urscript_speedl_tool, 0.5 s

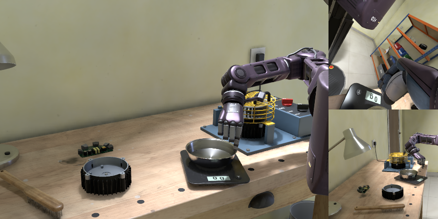R 188 443 1006, -4 98 -20, -18 -21 -96, 0, tips 18 37 68, 14 40 105, 5 36 62, -9 34 56, -18 32 50. Camera 549, 0 32 95, 100 0 0

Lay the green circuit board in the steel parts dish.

speedl(in_tool([0.000, 0.000, 0.000, 0.00, 0.00, 0.00]), a=5)
rq_move(55)
set_thumb([-0.010, -0.087, 0.074])
set_index([0.008, 0.092, 0.000])
set_middle([-0.001, 0.087, 0.085])
set_ring([0.000, 0.000, 0.000])
set_little([0.000, 0.000, 0.000])
